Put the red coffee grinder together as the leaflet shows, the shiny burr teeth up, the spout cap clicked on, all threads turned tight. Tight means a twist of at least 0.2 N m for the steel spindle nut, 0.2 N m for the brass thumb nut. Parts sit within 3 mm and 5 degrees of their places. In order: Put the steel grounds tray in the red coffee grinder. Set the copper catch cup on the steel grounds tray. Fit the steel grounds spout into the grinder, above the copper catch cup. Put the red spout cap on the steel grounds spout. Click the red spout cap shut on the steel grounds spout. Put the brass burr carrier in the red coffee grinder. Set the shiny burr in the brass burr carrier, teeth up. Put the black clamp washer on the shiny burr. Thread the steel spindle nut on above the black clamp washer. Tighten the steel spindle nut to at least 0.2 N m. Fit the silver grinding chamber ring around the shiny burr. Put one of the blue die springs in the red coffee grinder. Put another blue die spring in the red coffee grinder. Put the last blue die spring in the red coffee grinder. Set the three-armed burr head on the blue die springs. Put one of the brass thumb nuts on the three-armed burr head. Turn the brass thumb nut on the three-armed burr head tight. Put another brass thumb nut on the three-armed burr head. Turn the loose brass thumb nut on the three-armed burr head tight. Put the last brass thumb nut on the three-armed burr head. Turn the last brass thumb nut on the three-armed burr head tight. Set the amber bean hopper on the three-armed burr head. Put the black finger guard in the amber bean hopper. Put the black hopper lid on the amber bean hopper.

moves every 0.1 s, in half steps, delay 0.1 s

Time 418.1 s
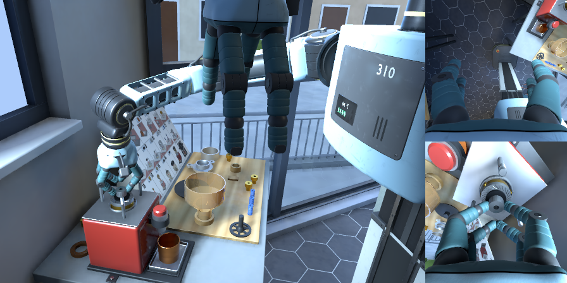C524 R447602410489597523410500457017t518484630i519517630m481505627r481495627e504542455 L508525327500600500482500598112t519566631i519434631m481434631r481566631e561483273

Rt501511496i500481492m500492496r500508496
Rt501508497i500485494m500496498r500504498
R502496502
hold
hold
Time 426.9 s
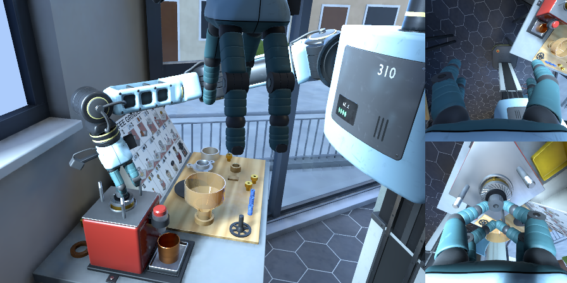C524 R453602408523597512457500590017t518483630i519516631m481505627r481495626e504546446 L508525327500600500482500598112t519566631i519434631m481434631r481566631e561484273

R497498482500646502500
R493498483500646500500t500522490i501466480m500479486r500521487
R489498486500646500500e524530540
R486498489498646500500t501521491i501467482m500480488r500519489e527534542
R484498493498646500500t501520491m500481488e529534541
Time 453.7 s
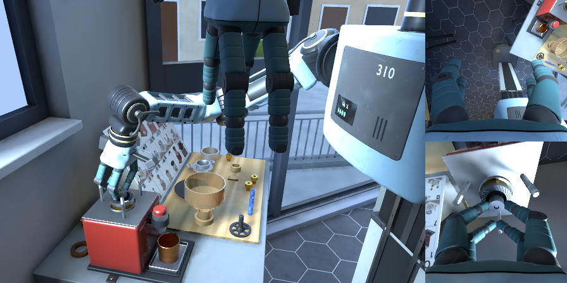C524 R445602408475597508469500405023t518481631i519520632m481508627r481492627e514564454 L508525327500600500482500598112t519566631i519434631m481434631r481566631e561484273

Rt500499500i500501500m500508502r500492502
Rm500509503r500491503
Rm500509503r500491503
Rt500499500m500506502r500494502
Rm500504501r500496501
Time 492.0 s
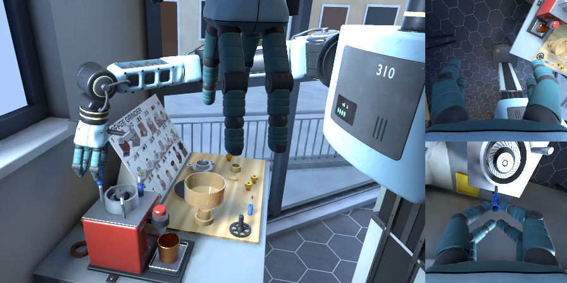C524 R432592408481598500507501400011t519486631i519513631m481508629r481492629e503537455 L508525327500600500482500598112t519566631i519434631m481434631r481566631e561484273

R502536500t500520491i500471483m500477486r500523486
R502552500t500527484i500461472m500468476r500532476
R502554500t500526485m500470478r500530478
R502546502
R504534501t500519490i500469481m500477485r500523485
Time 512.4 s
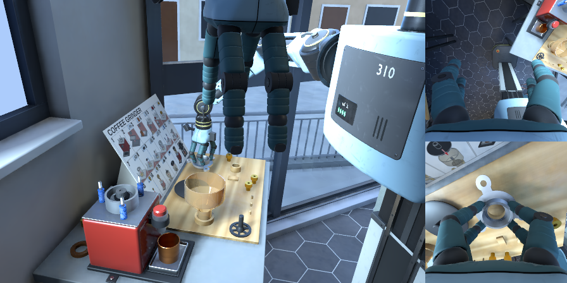C524 R495637514500600500555500584035t519475630i519526630m481526630r481475630e551531502 L508525327500600500482500598112t519566631i519434631m481434631r481566631e561484273

Rt500529487i500457475m500456475r500542476
hold
Rt499528488
R495484485
R487460464
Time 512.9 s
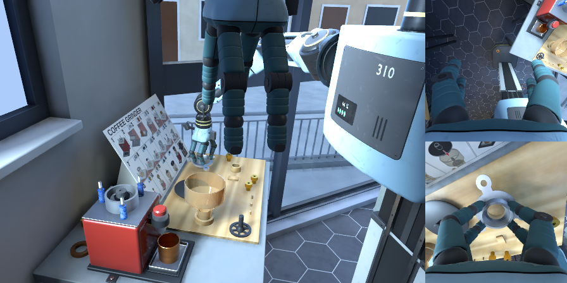C524 R495637514500600500555500584034t520475629i519526630m481526630r481476630e551531502 L508525327500600500482500598112t519566631i519434631m481434631r481566631e561484273

R473438436
R465424413
R457420396500498500500
R454420389
R453422385
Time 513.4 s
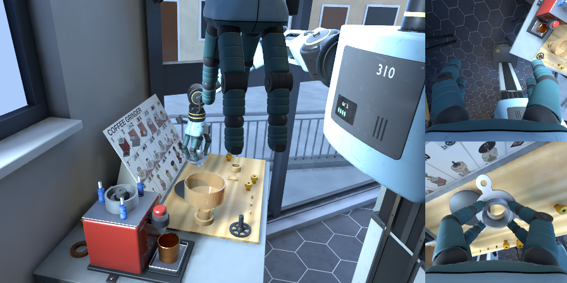C524 R489624499500600500554500584034t520475629i519526630m481526630r481476630e553528503 L508525327500600500482500598112t519566631i519434631m481434631r481566631e561484273

R451424383
R451426383
R451428383500498498500
R452428381
R452430381e429512473
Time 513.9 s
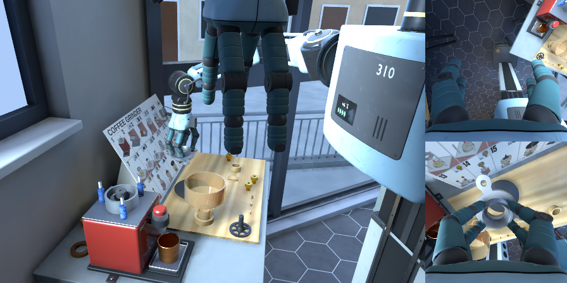C524 R479610477500600500554500584034t520475629i519526630m481526630r481476630e547529501 L508525327500600500482500598112t519566631i519434631m481434631r481566631e561484273

R450434379
R450436379
R449440377498498500500
R449444376498498500500
R447450374
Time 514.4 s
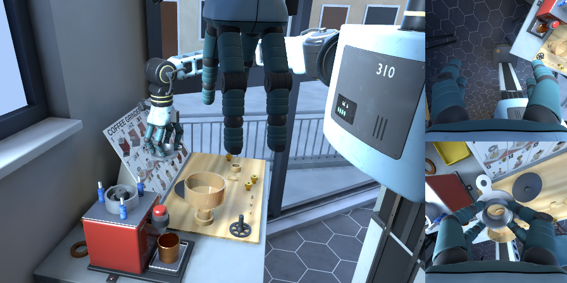C524 R467595449501600500553500585034t520475629i519526630m481526630r481476630e532532494 L508525327500600500482500598112t519566631i519434631m481434631r481566631e561483273

R446456372
R446462370500498500500
R446470370
R448480372
R450494379
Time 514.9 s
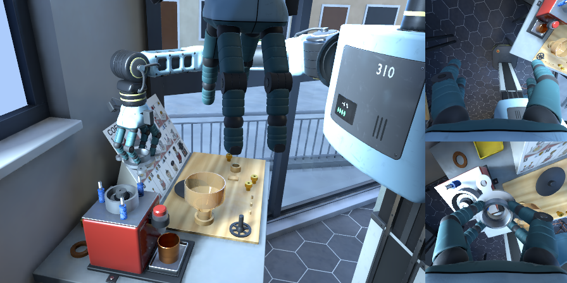C524 R456588422502600500552499585034t520475629i519526630m481526630r481476630e513534476 L508525327500600500482500598112t519566631i519434631m481434631r481566631e561483273

R460512402
R475530438
R490534469
hold
R502510500i501457475m501456474r501541476
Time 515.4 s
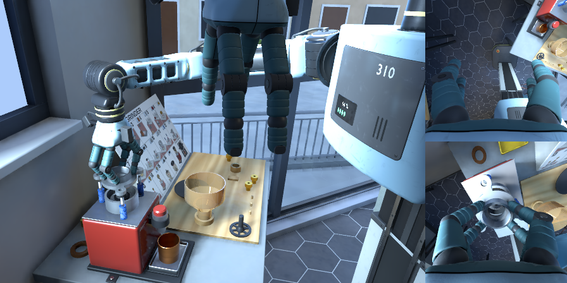C524 R449592406502600500552499585034t520475629i519526630m481526630r481476630e504535459 L508525326500600500482500598112t519566631i519434631m481434631r481566631e561483273

Ri501457475m501456474r501541476
Ri501457475m501456474r501541476
Ri501457475m501456474r501541476
Rt498527489i501457475m501456474r501541476
Ri501457475m501456474r501541476
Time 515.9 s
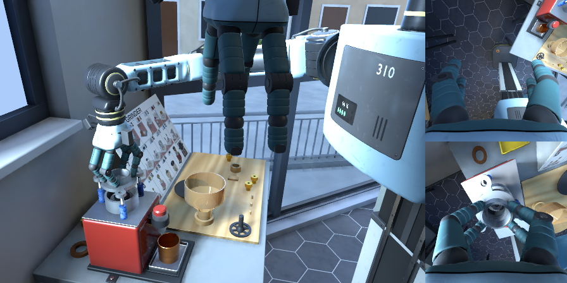C524 R449593406501600500552499585034t520475629i519526630m481526630r481476630e504536458 L508525327500600500482500598112t519566631i519434631m481434631r481566631e561483273

R505498503i501457475m501456474r501541476
Ri501457475m501456474r501541477
Ri501457475m501456474r501541477
Ri501457475m501456474r501541476
Ri501457475m501456474r501541476
Ri501457475m501456474r501541476
R502496502i501457475m501456474r501541476
R502498502i501457475m501456474r501541476
R502502502i501457475m501456474r501541476
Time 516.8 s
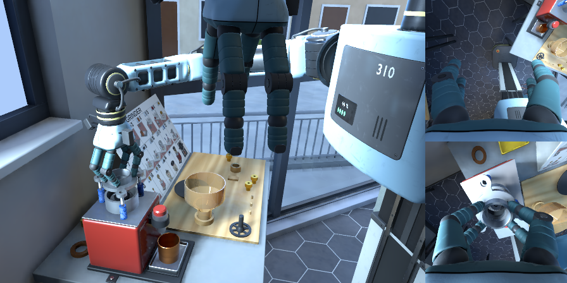C524 R449593406501600500552499585035t519475630i519526630m481526630r481476630e505536459 L508525327500600500482500598112t519566631i519434631m481434631r481566631e561483273

R502508500i501457475m501456474r501541476
R502512500i501457475m501456474r501541476
R504514499i501457475m501456474r501541476
R504518501i501457475m501456474r501541477
R504520501i501457475m501456474r501541477
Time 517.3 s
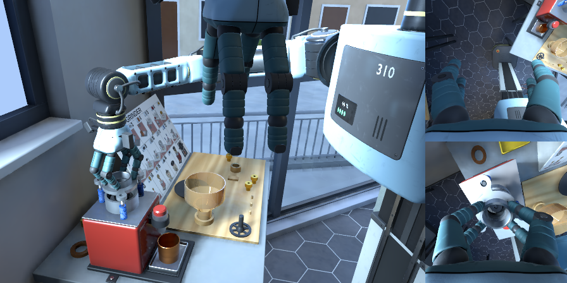C524 R449595406501600500552499585035t519475630i519526630m481526630r481476630e505537459 L508525327500600500482500598112t519566631i519434631m481434631r481566631e561483273

R502514502i501457475m501456474r501541476
Ri501457475m501456474r501541476
Ri501457475m501456474r501541476
Ri501457475m501456474r501541476
Ri501457475m501456474r501541476
Ri501457475m501456474r501541476
R502502502i501457475m501456474r501541476
R502508502i501457475m501456474r501541477
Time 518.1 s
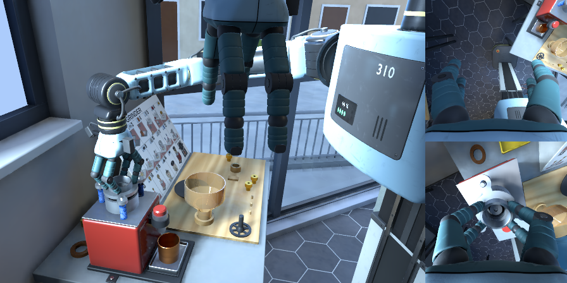C524 R449598406501600500552499585035t519475630i519526630m481526630r481476630e505538459 L508525327500600500482500598112t519566631i519434631m481434631r481566631e561483273

R504512499t500514496i501476491m501475491r501523492
Rt500501500i500501500m500501500r500501500
Rt500498500i500502500m500502500r500498500
Rt500496500i500504500m500504500r500496500
R502498502i500503500m500503500
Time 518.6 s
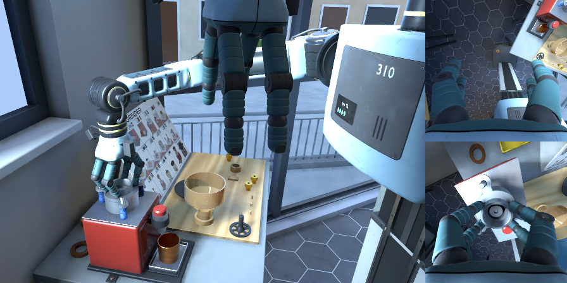C524 R449599406501600500552499585040t519472630i519529630m481529631r481473631e505539458 L508525327500600500482500598112t519566631i519434631m481434631r481566631e561483273

hold
Rr500497500
Rt500498500i500502500m500502500r500497500
Rt500498501r500497500
Rt500498501
Ri500501501
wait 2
R505472505t500505500i500495500m500495500r500504500e499482506
R511450514r500504501
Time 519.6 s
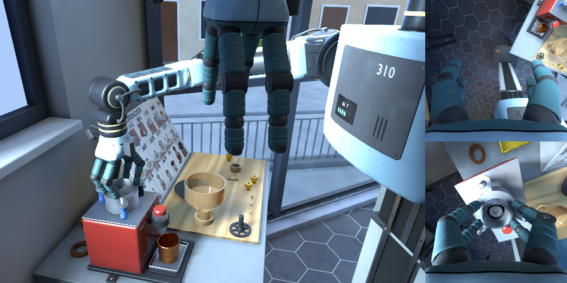C524 R449599406501600500552499585049t519468631i519533631m481532631r481468630e505539458 L508525327500600500482500598112t519566631i519434631m481434631r481566631e561483273

R531446543t500505501i500495500r500504501
R554464575t500503500i500495499m500496500r500504500
R569488603t500512497i500482495m500482496r500518495
R576506616500498498500t499500500i500499500m500499501r500501500
R578518619499498496500m500503501
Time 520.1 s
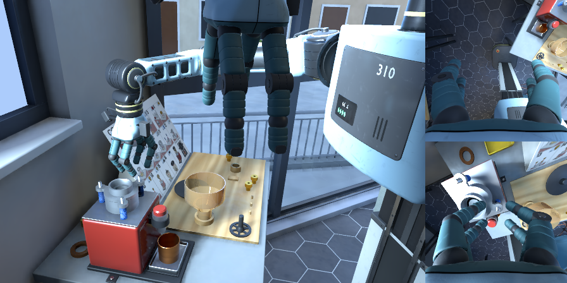C524 R457592419500600500552500585025t519479630i519520629m481520630r481480629e510535471 L508525327500600500482500598112t519566631i519434631m481434631r481566631e561484273

R578524617499498494500
R578526617t500498500
R578528617
R578530617499500496500
R578532617497498496500
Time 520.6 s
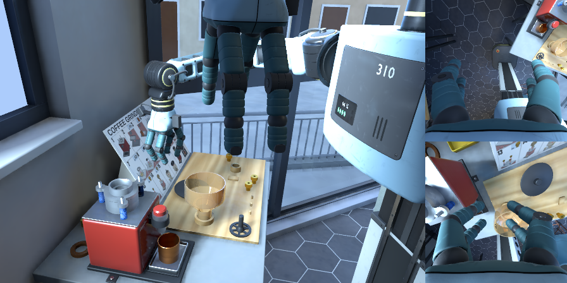C524 R473597444502600499551500586036t518473631i519526631m481526631r481474631e529533491 L508525327500600500482500598112t519566631i519434631m481434631r481566631e561484273

R578532617
R578532615499498496500
R576534616499500496500
R575534614499500496500
R576536616
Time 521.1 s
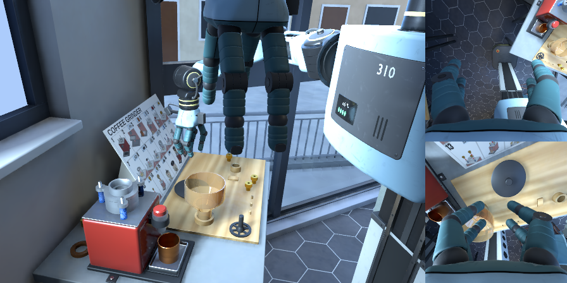C524 R488605469504600497550500586036t518473631i519526631m481526631r481473631e550527502 L508525327500600500482500598112t519566631i519434631m481434631r481566631e561484273

R573536614500498498500
R574536616500498498500e564478506
R571538614
R571538614500500498500
R571542614499500496500
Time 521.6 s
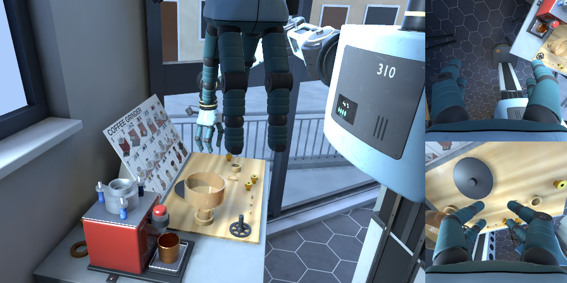C524 R503613494506600496549501587036t518473631i519526631m481526631r481473631e565521504 L508525327500600500482500598112t519566631i519434631m481434631r481566631e561484273

R569542615
R569544615
R567546613500498498500
R569552611
R564558606
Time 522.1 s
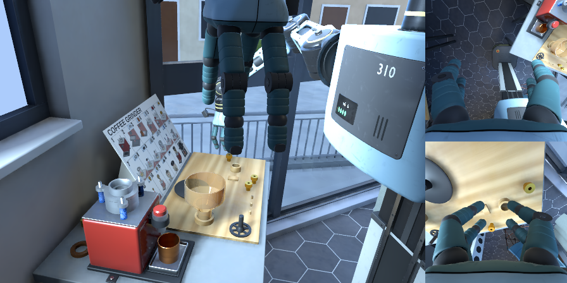C524 R517623518508600494549501587036t518473631i519526631m481526631r481473631e570519504 L508525327500600500482500598112t519566631i519434631m481434631r481566631e561484273

R557564595
R540564568502500500500
R524558540
R512538518
R505518505
